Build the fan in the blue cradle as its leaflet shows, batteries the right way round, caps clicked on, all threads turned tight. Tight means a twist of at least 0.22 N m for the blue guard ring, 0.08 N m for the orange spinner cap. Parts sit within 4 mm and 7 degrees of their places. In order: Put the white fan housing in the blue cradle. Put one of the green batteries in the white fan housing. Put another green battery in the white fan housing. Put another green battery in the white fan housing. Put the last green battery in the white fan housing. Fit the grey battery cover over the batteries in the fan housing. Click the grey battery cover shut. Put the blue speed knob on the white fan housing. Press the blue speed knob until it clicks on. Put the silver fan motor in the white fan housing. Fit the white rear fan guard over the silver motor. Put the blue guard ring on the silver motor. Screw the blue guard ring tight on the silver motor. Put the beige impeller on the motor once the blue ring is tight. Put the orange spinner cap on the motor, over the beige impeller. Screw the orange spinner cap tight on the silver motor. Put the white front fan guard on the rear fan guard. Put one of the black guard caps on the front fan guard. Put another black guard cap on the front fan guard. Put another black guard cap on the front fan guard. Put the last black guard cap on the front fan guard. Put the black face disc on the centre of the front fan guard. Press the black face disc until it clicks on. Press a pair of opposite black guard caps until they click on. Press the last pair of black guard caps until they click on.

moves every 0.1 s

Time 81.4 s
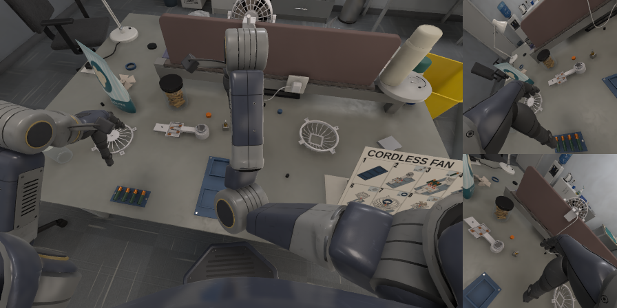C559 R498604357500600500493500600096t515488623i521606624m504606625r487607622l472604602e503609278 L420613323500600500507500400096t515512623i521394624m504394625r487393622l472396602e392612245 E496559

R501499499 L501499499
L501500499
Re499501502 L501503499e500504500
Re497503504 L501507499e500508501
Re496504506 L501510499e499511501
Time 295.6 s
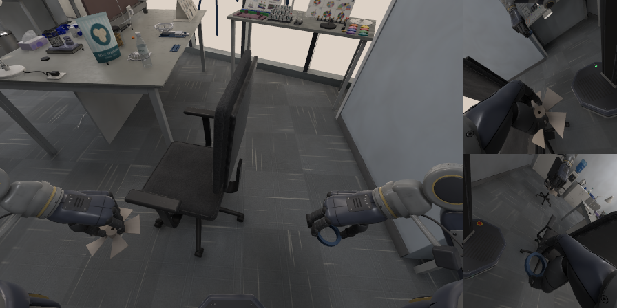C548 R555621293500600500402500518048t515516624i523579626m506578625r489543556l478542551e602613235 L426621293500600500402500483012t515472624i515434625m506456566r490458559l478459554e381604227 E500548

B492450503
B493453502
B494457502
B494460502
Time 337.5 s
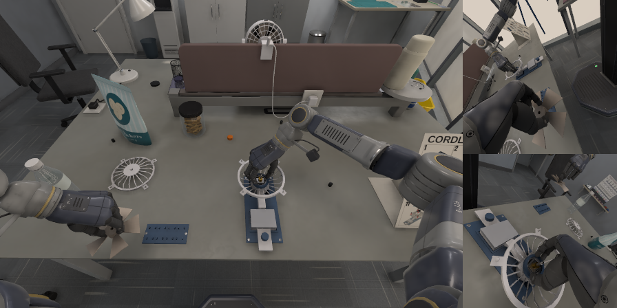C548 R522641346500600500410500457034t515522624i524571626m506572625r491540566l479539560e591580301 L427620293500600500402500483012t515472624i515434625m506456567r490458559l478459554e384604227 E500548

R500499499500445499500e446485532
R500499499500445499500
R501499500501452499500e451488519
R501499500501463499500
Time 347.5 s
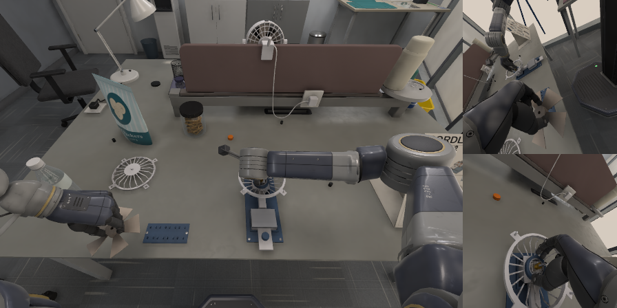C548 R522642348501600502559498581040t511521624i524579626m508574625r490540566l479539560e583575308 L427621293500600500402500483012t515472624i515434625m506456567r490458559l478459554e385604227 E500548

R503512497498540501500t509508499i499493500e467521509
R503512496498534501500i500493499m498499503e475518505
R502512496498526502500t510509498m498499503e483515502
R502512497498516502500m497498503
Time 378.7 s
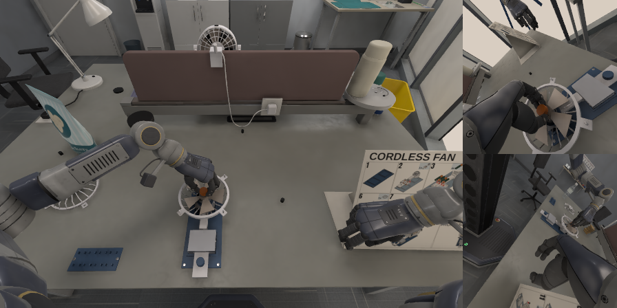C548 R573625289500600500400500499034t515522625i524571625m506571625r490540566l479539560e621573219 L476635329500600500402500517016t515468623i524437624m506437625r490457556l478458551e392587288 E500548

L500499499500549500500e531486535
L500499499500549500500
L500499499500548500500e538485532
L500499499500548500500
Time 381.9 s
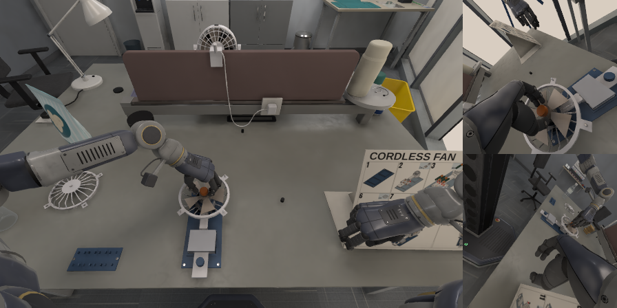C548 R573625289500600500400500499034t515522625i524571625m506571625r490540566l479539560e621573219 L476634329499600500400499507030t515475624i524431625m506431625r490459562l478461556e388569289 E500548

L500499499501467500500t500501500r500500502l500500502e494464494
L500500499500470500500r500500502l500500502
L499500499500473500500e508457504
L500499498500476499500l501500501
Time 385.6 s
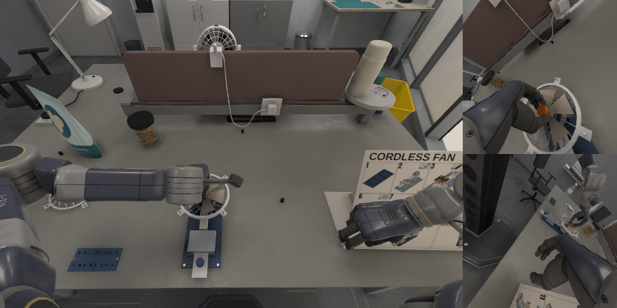C548 R573625289500600500400500499034t515522625i524571625m506571625r490540566l479539560e621573219 L476635329499600500499500400017t515470624i524438625m506439625r490459557l479460552e398574298 E500548

L499499498500550499500
Re500501501 L499499498500547499500e476463477
L499499499500541499500r499499499l500499499
L499499500500532499500
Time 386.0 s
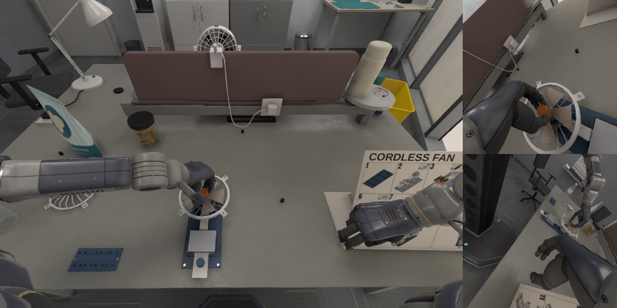C548 R573626289500600500400500499034t515522625i524571625m506571625r490540566l479539560e621574219 L476635329499600500434499425017t515470624i524438625m506438625r490458556l478458551e387559289 E500548

L500499500500526499500
L500499500500525499500
L499499500500525499500
L499499500500526500500e495522498
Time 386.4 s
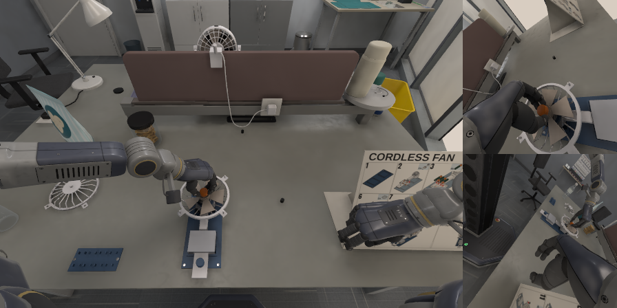C548 R573626289500600500400500499034t515522625i524571625m506571625r490540566l479539560e621574219 L476635329499600500413500451017t515470624i524438625m506439625r490458556l478458551e388553288 E500548

L499499499500528500500
L500499499500529499500e500531503
L500499499500535499500
L500499499500544500500e518525519
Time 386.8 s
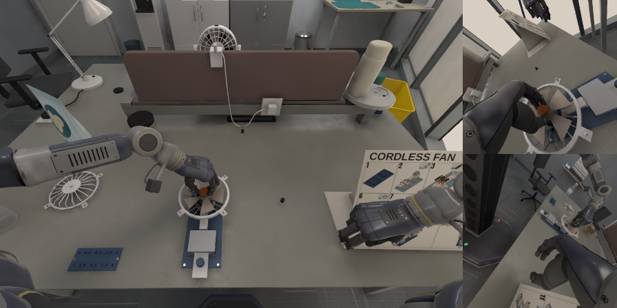C548 R573625289500600500400500499034t515522625i524571625m506571625r490540566l479539560e621574219 L476634329500600500400500499016t515470624i524438625m506439625r490458556l478458551e388566290 E500548

L500500499500550500500
L500500500501553500500e536509532
L500500499501553500500
L500499499501552501500e545497531
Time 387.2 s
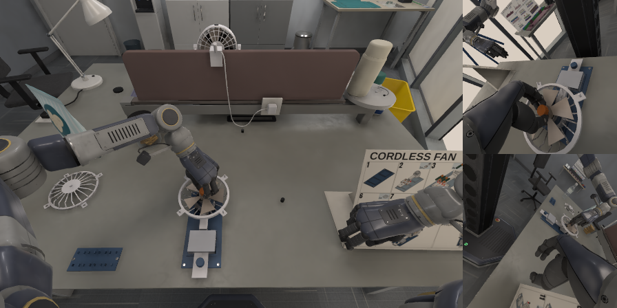C548 R573625288500600500400500499034t515522625i524571625m506571625r490540566l479539560e621573219 L476634329501600500427501569016t515470624i524438625m506439625r490458556l478458551e402571302 E500548

L500499499501552501500
L500499500501552501500t500484495m500506498r500499500e546491523
L500500500500546501500
L499499500501535501500
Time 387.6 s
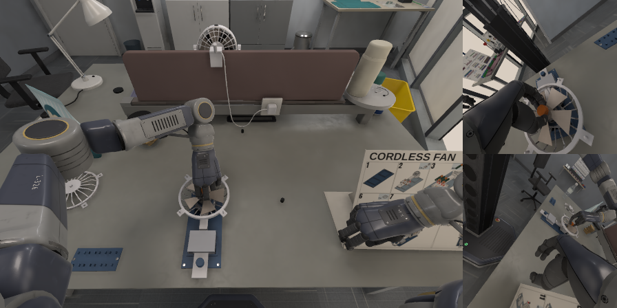C548 R573625288500600500400500499034t515522625i524571625m506571625r490540566l479539560e621574219 L476634329501600499493501600016t515469624i524438625m506438625r490457556l478458551e420569311 E500548

L499500499501521501500
L498500499501509501500
hold
L499499500
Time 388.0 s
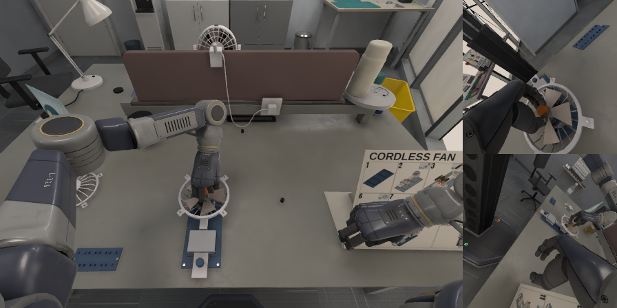C548 R573625288500600500400500499034t515522625i524571625m506571625r490540566l479539560e621574219 L476634329500600499513501599016t514469624i524438625m506438625r490457556l478458551e424568313 E500548

Lt501485496i498508498m500507497
Lt501493498i499504499m500503499
Lt500501500i500500499m500499500
Lt500502500i500499500m500498500
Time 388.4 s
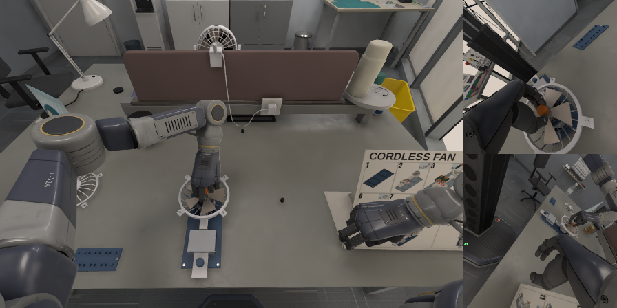C548 R573625288500600500400500499034t515522625i524571625m506571625r490540566l479539560e621574219 L476634329500600499513501599018t514470624i524438625m506438626r490457556l478458551e424568313 E500548

Lt500502500i500497500m500497500
Lt500503500i500496500m500496500
Lt500505500i500494500m500494500r500502502l500501502
Lt501504500r500501504
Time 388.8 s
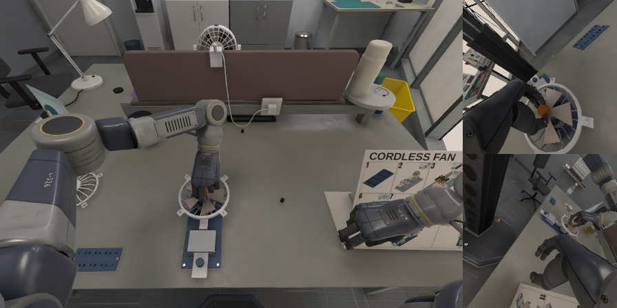C548 R573625288500600500400500499034t515522625i524571625m506571625r490540566l479539560e621574219 L476634329500600500512500599024t514473624i524434625m506434626r490457556l478458551e424568313 E500548

Lt501502500i499497500r500502507l501502505
Ll501503504
Lr500500504l501502505
Lr500500502l501501504
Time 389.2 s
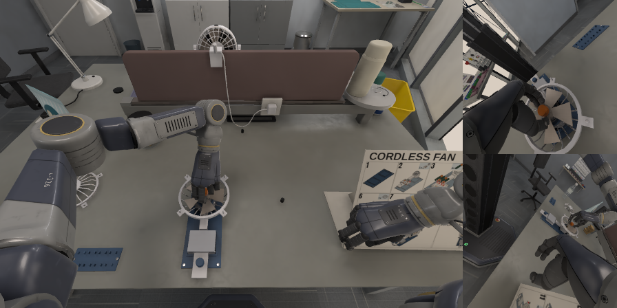C548 R573625288500600500400500499034t515522625i524571625m506571625r490540566l479539560e621574219 L476634329500600500512500599031t515476624i524430625m506430626r490459563l478461557e424568313 E500548

Lr500500502e501507500
Le499514498
L498500499500496500500r500500502
L499500499500485500500r500501501
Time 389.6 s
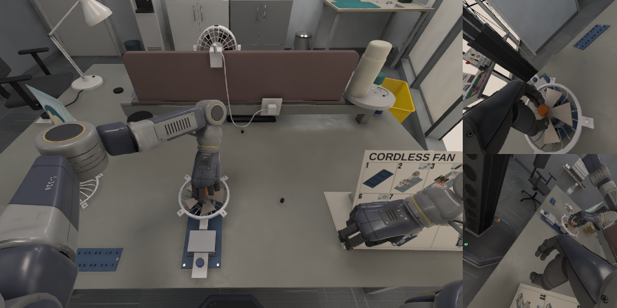C548 R573625288500600500400500499034t515522625i524571625m506571625r490540566l479539560e621574219 L476634329500600500512500599031t515476624i523430625m506430626r490459565l479461559e423572312 E500548

L499500499500472500500e481505493
L499499499500459500500
L498499499500451500500
L498500499500448500500
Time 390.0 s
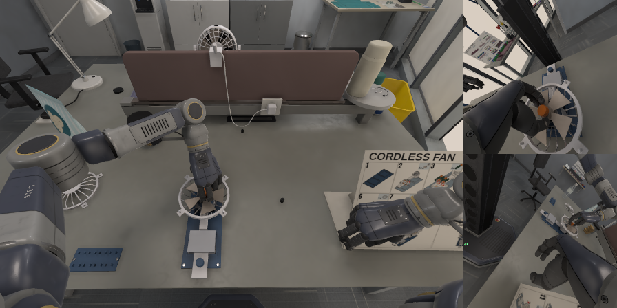C548 R573625288500600500400500499034t515522625i524571625m506571625r490540566l479539560e621574219 L476634329500600500464500593031t515476624i523430625m506430626r490460566l479461559e411576306 E500548

L498500499500448500500e457510470
L499499499501448499500
L499499498501448499500e462503466
L500499498500448499500
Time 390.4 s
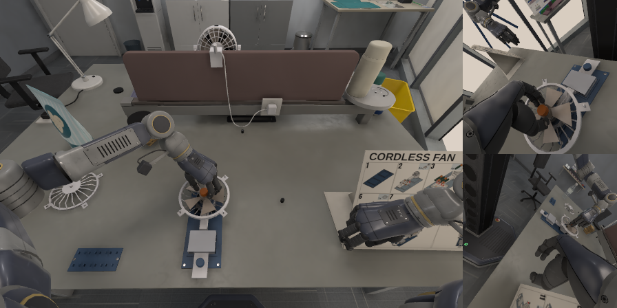C548 R573625288500600500400500499034t515522625i524571625m506571625r490540566l479539560e621574219 L476635329500600500405500531031t515476624i523430625m506430626r490460566l479461559e393579293 E500548

L500499499500451500500e473490473
L500499499500459500500
L499500499501464500500e488482489
L499500499501466500500e494473497
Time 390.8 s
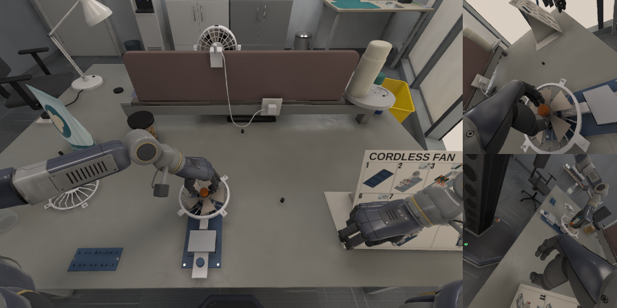C548 R573625289500600500400500499034t515522625i524571625m506571625r490540566l479539560e621574219 L476634329499600500406499467031t515476624i523430625m506430626r490460566l479461559e385574284 E500548

L500500498500467499500
L501500497500468499500
L500500498500467500500
L500500499500462500500
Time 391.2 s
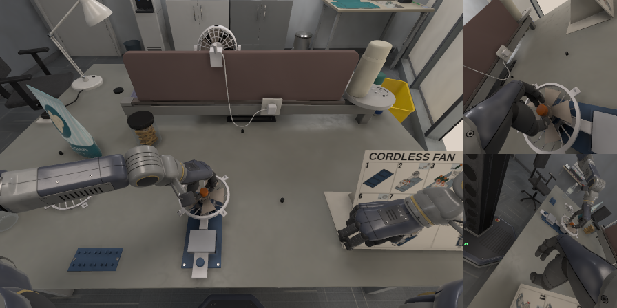C548 R573625289500600500400500499034t515522625i524571625m506571625r490540566l479539560e621574219 L476635329500600500432500426031t515476624i523430625m506430626r490460566l479461559e384571285 E500548

L500499500500457500500e519530516
L500499501500452500500
L500499500500449501500e541528532
L500499500500448501500
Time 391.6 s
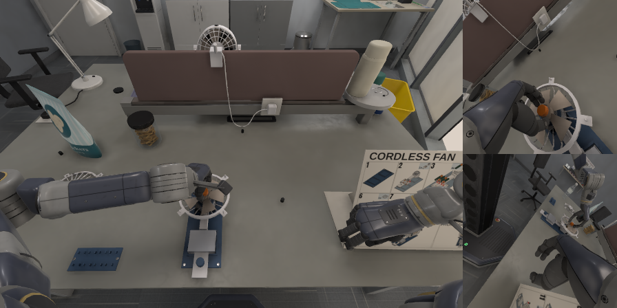C548 R573625289500600500400500499034t515522625i524571625m506571625r490540566l479539560e621574219 L476634329501600500495500400031t515476624i523430625m506430626r490460566l479461559e396584294 E500548

L500500500500448501500e553523530
L500501498500455501500e546511525
L499500498500466502500e534497520
L499500498499480502500e520492513
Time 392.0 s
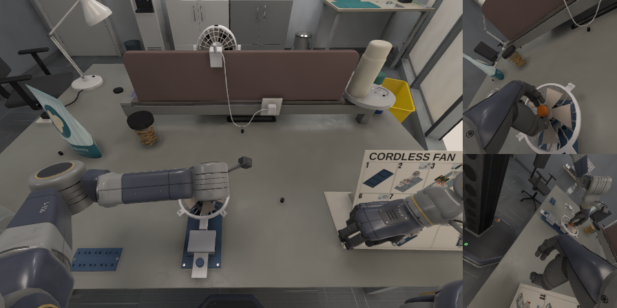C548 R573625289500600500400500499034t515522625i524571625m506571625r490540566l479539560e621574219 L476634329500600501557500418031t515476624i523430625m506430626r490460566l479461559e414589304 E500548

L499500498499492501500
hold
hold
Lt500499500i500501500m500502500
Lt500496500i500504500m500506500
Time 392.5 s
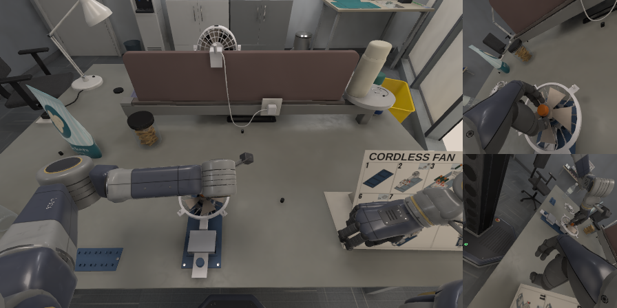C548 R573625289500600500400500499034t515522625i524571625m506571625r490540566l479539560e621574219 L476635329499600500563500422031t515476624i523430625m506430626r490460566l479461559e417588305 E500548

hold
Lt500496500i500504500m500506499
Lt500496500i500504500
Li500504500m500503500
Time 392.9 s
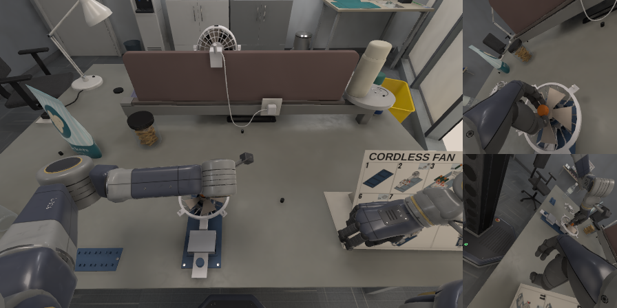C548 R573625289500600500400500499034t515522625i524571625m506571625r490540566l479539560e621574219 L476635329499600500563500422021t515472624i524435625m506436625r490460566l479461559e416588305 E500548

Lt500501500i501500500m500501500
Lt501494498i500502499m500503499r500500499l500500499
Lt501487496i499505498m500506497r500500497l500500498
Lt501484496i498507498m500507497l501500497
